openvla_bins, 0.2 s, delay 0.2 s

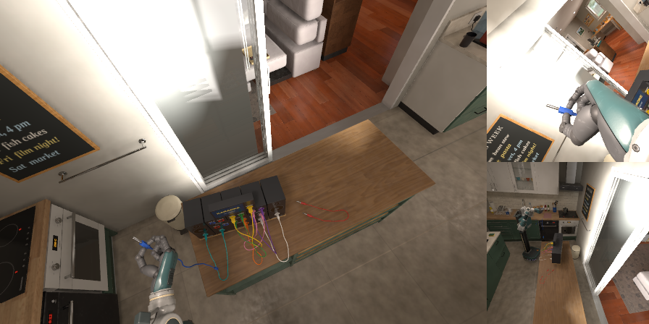R -280 232 632, -78 -49 40, 62 -71 34, 2, tips 18 33 107, 18 56 109, 6 45 63, -10 43 56, -22 42 51. Base. Camera 2213, -14 -52 -84

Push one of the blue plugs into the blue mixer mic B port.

117 134 147 129 131 134 0 128 128 128 128 128 128 128 128 128 128 128 128 128 128 128 128 128 128
